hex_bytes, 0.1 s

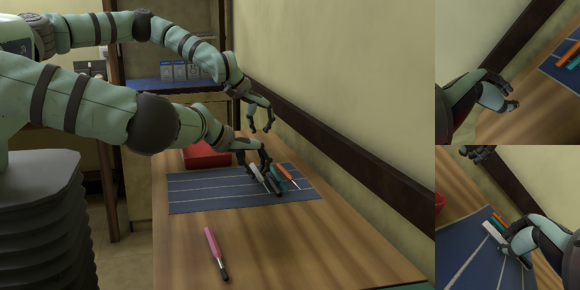R 85 371 873, 30 95 6, 93 -30 18, 11, tips 12 26 105, 18 50 105, 3 50 105. L 108 317 1052, 0 100 0, -99 0 -15, 20, tips 13 -23 105, 18 -56 105, 3 -55 105. Base. Camera 1191, -1 32 95, 100 3 0

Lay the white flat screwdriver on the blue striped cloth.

800800800800800800D6C80080080080180C800800800800800800800800800800BEB800800800800800800800800800800800800
